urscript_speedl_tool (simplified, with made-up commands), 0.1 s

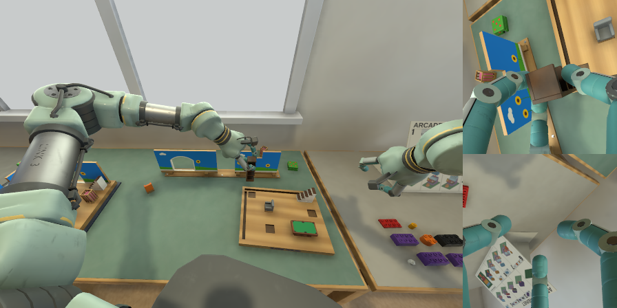R 436 360 356, 22 80 55, -3 -56 83, 49, tips 0 -41 146, 25 15 147, -24 14 147. L 67 396 458, 60 77 20, 11 17 -98, 27, tips 0 34 147, 13 -8 150, -13 -8 150. Base. Camera 589, 0 63 78, 100 0 0

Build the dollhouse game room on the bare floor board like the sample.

right: speedl(in_tool([-0.003, -0.001, 0.002, 0.00, 0.00, 0.00]), a=5)
right: rq_move(167)
right: set_thumb([0.000, 0.000, 0.000])
right: set_index([0.000, 0.000, 0.000])
right: set_middle([0.000, 0.000, 0.000])
left: speedl(in_tool([-0.086, 0.024, 0.119, -0.03, -0.01, 0.03]), a=5)
left: rq_move(232)
left: set_thumb([0.000, 0.000, 0.000])
left: set_index([0.000, 0.000, 0.000])
left: set_middle([0.000, 0.000, 0.000])
set_base([0.000, 0.000, 0.00])
